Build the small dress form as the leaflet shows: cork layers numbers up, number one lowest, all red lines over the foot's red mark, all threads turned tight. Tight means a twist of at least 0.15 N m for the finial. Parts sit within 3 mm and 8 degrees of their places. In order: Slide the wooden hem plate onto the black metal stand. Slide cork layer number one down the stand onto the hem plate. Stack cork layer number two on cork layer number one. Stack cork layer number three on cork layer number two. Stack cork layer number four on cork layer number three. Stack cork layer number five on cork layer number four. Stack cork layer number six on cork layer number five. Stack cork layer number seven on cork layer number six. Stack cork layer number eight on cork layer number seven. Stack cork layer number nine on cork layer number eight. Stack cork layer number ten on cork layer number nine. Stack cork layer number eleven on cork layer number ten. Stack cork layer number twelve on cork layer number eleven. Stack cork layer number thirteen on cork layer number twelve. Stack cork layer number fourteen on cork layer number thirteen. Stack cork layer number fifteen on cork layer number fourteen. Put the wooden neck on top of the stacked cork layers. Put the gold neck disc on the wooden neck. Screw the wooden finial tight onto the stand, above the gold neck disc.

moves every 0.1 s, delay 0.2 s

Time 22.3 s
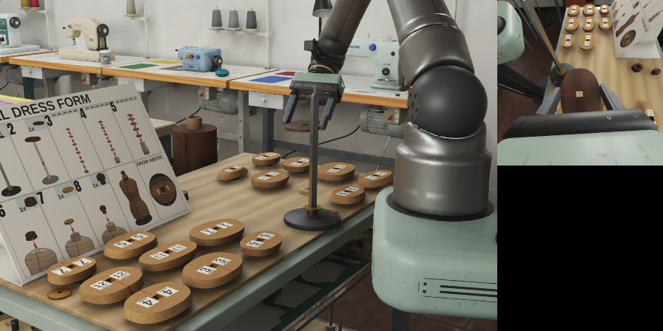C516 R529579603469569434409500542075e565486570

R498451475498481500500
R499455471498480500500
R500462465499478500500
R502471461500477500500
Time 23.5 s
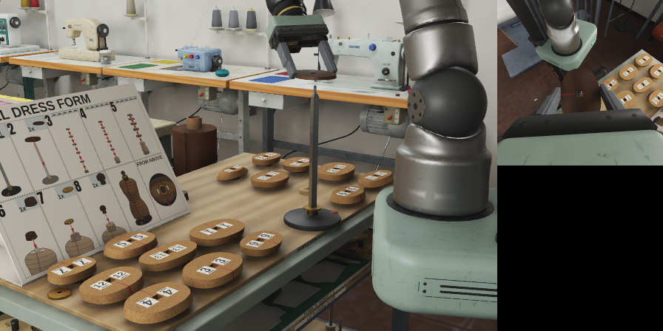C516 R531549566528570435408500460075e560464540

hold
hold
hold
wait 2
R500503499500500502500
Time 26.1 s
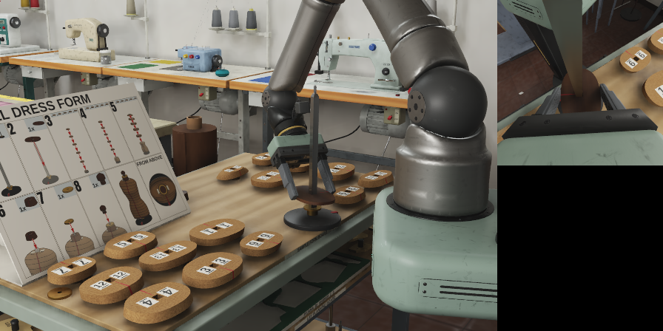C516 R531610564527571435409497458075e550489569

R500506501
R500503500
R500501500500500500512
hold
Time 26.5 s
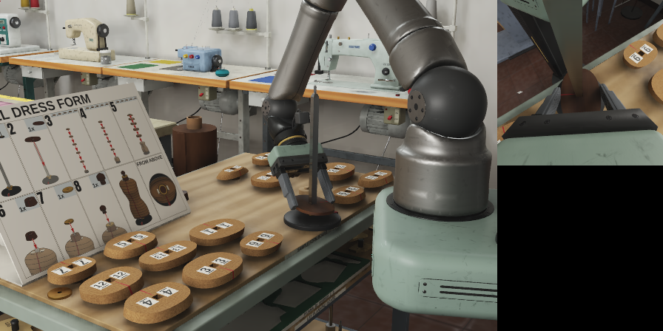C516 R531614565527571435409497458075e548493572

hold
hold
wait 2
R498495504
R496489509
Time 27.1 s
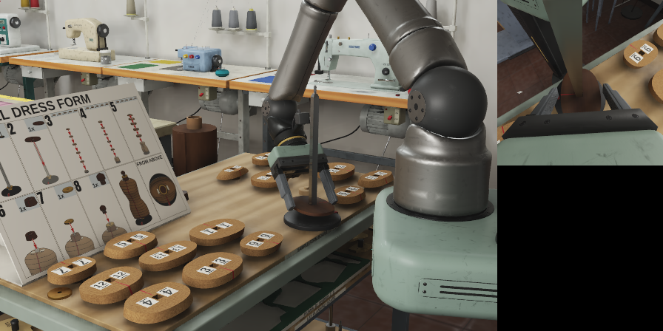C516 R531614565527571435409497458087e548493572

R494486513
R492485514500499500500
R489487511500493500500
R486490505500487500500
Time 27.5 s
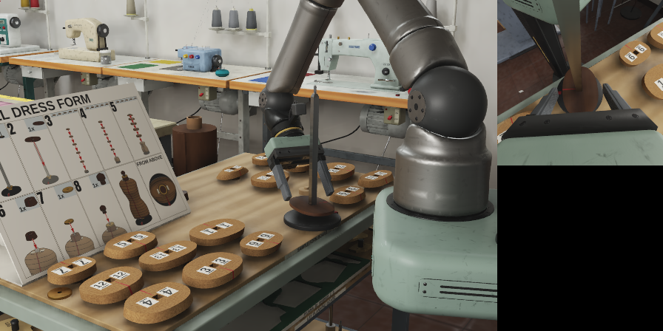C516 R529609569527572435409497458087e549492571

R482494495500479499500
R480497487500473499500
R478499482500470499500e471501486
R478499482500469499500e471501484
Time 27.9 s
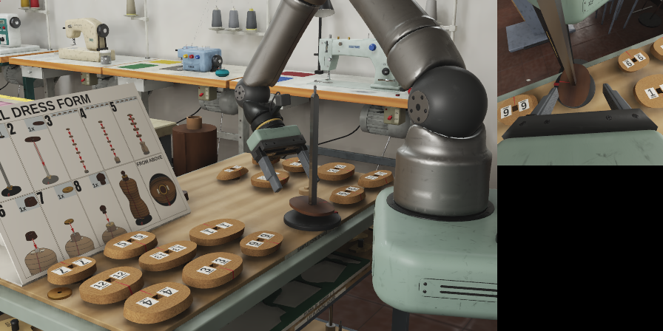C516 R523605569542571444422497437087e543491568

R477499481501468500500e471500480
R476499481501468500503
R477499482500468500500
R476499482500468500500
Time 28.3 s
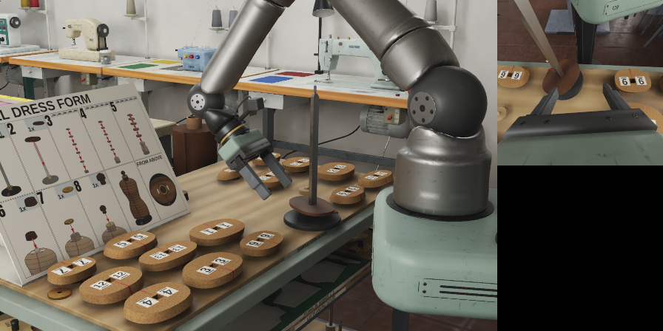C516 R513605561564571470460498408087e530492561

R474499482501468500500
R473499482501468500500
R473500482501468500500
R473500482501468500500e482501477
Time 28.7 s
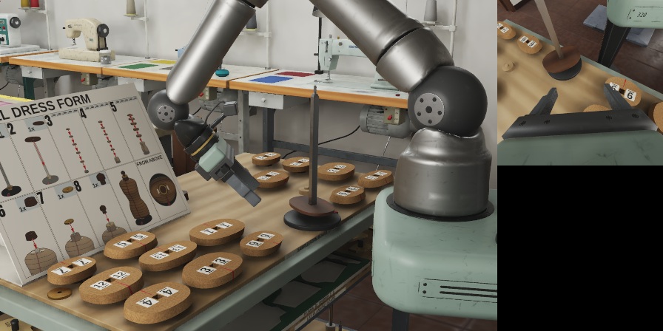C516 R502604553570571505508499400090e518492549

R473499482501469500500
R473500483500471500500
R476501485500475500500
R481503488501480500500
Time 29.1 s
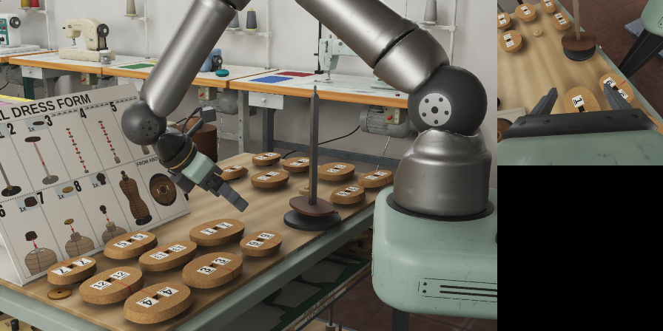C516 R490604545560571537553500415090e510492538

R488505492500487500500
R494506495500493500500
R498504499
R499502500500499500500
